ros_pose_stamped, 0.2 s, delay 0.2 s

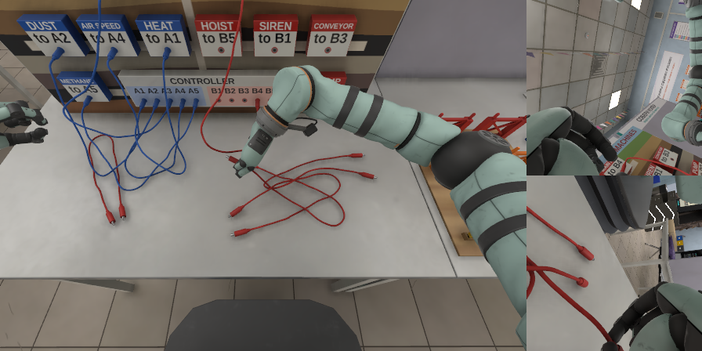R 463 51 79, 21 45 -86, -91 42 0, 0, tips 15 32 90, 16 46 91, 5 37 53. L 410 309 261, 54 -67 -51, 3 62 -79, 7, tips 15 -26 90, 15 -54 91, 6 -37 63. Base. Head 0 46. Camera 178 2 501, 52 0 -85, 0 -100 0
right_pose: {position: {x: 0.4629, y: 0.0508, z: 0.0794}, orientation: {x: -0.519, y: 0.814, z: 0.139, w: 0.220}}
right_gripper: {position: 0.0000}
right_thumb: {thumb_x: 0.0146, thumb_y: 0.0318, thumb_z: 0.0903}
right_index: {index_x: 0.0157, index_y: 0.0455, index_z: 0.0913}
right_middle: {middle_x: 0.0051, middle_y: 0.0374, middle_z: 0.0531}
left_pose: {position: {x: 0.4096, y: 0.3089, z: 0.2611}, orientation: {x: -0.109, y: 0.861, z: -0.424, w: 0.259}}
left_gripper: {position: 0.0067}
left_thumb: {thumb_x: 0.0147, thumb_y: -0.0259, thumb_z: 0.0901}
left_index: {index_x: 0.0147, index_y: -0.0538, index_z: 0.0914}
left_middle: {middle_x: 0.0055, middle_y: -0.0366, middle_z: 0.0627}
base: {forward: 0.0000, left: 0.0000, turn_left: 0.000}
head: {pan: -0.001, tilt: 0.810}

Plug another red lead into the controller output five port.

right_pose: {position: {x: 0.4681, y: 0.0395, z: 0.1353}, orientation: {x: -0.476, y: 0.839, z: 0.146, w: 0.218}}
right_thumb: {thumb_x: 0.0157, thumb_y: 0.0372, thumb_z: 0.0874}
right_index: {index_x: 0.0165, index_y: 0.0401, index_z: 0.0883}
right_middle: {middle_x: 0.0051, middle_y: 0.0369, middle_z: 0.0535}
left_pose: {position: {x: 0.4095, y: 0.3089, z: 0.2611}, orientation: {x: -0.109, y: 0.861, z: -0.424, w: 0.260}}
left_gripper: {position: 0.0073}
left_thumb: {thumb_x: 0.0150, thumb_y: -0.0255, thumb_z: 0.0902}
left_index: {index_x: 0.0150, index_y: -0.0534, index_z: 0.0918}
left_middle: {middle_x: 0.0055, middle_y: -0.0367, middle_z: 0.0629}
head: {pan: 0.001, tilt: 0.810}
